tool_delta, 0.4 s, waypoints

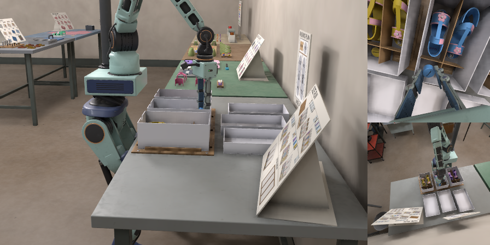R 82 423 1630, 0 100 1, -43 -1 90, 35. Base. Camera 524, 0 29 96, 100 0 0

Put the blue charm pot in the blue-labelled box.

R500500554500500500497 B500500500
